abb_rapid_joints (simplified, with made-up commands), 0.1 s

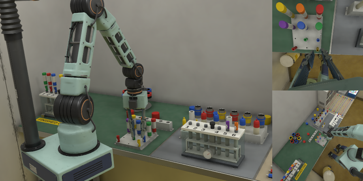R joints -24 19 -13 132 8 30 -30, 371 73 944, 0 0 -100, 56 -83 0, 30. Torso joints 408. Base. Camera -589 -1055 1640, 62 72 -32, 74 -67 -7
MoveAbsJ [-23.8,19.2,-12.8,131.8,8.2,29.9,-29.7], v10, fine, tool0;
g_MoveTo 29.7;
Set_torso [407.9];
Set_base [0.0,0.0,0.0];

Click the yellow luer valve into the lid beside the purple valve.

MoveAbsJ [-23.5,20.0,-12.5,131.9,8.5,29.0,-30.0], v40, fine, tool0;
Set_base [0.1,0.1,0.0];
